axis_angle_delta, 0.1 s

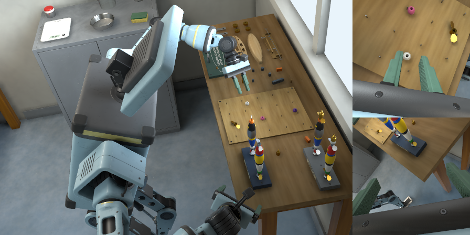R 418 -276 1071, 27 75 -60, 83 -50 -26, 110. L 490 362 942, 24 -58 -78, -92 -38 1, 27. Base. Camera 392 -972 2126, -12 71 -70, 99 1 -15

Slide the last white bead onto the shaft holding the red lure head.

right position: 0.0 0.0 0.0
left position: 0.0 0.1 -0.1; rotation: 0.99 0.10 0.04 0.2
base: 0.0 0.0 0.0
